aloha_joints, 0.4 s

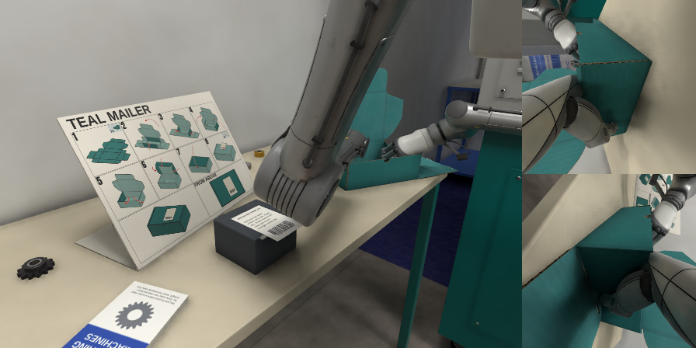R joints -2 32 -15 103 60 -40 -98, 575 -306 20, 75 -7 -66, 8 100 -1, 0, tips 18 48 132, 19 61 135, 5 58 135, -12 55 130. L joints 20 10 -52 87 12 -29 -53, 612 -77 41, 78 -9 -61, 10 100 -1, 3, tips 18 -45 131, 27 -63 134, 6 -65 133, -11 -66 131. Torso joints 859. Base. Camera -145 513 372, 84 -41 -36, -44 -90 -1
[0.343, 0.181, -0.901, 1.514, 0.206, -0.513, -0.926, 0.03, 0.018, -0.045, 0.131, 0.027, -0.063, 0.134, 0.006, -0.065, 0.133, -0.011, -0.066, 0.131, -0.030, 0.558, -0.253, 1.791, 1.041, -0.696, -1.711, 0.00, 0.018, 0.048, 0.132, 0.019, 0.061, 0.135, 0.005, 0.058, 0.135, -0.012, 0.055, 0.130, 0.859, 0.000, 0.000, 0.000]

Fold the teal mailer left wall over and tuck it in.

[0.319, 0.163, -0.890, 1.461, 0.160, -0.457, -0.944, 0.00, 0.020, -0.066, 0.120, 0.022, -0.047, 0.128, 0.006, -0.060, 0.132, -0.011, -0.061, 0.129, -0.041, 0.563, -0.259, 1.776, 1.103, -0.644, -1.795, 0.00, 0.022, 0.077, 0.115, 0.021, 0.038, 0.125, 0.006, 0.049, 0.129, -0.011, 0.053, 0.129, 0.857, 0.000, 0.000, 0.000]
